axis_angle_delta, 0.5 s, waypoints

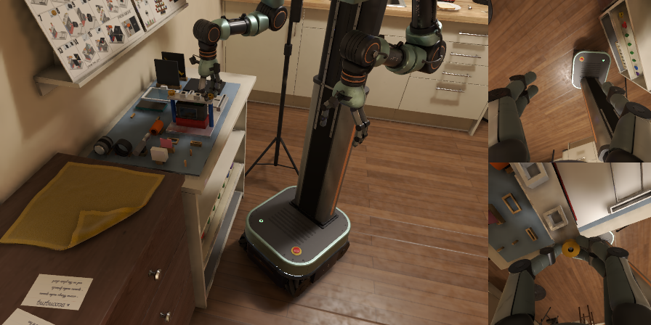R 313 -278 163, -1 -1 -100, -96 -29 1, 20, tips 0 -19 145, 12 18 147, -12 19 146. L 252 252 254, 0 0 -100, 0 -100 0, 100, tips 0 60 146, 12 -58 147, -12 -58 147. Base. Camera 991 671 789, -52 -57 -63, -75 66 2

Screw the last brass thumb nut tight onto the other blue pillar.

right position: 0.0 0.2 1.7; rotation: 0.02 -0.01 1.00 42.6; gripper: 2.6; thumb: 0.0 -0.2 0.0; index: 0.0 0.5 0.0; middle: 0.0 0.2 0.0
left position: 0.0 0.0 0.0; gripper: 10.0; thumb: 0.0 -0.1 0.0; index: 0.0 0.0 0.0; middle: 0.0 0.0 0.0
base: 0.0 0.0 0.0
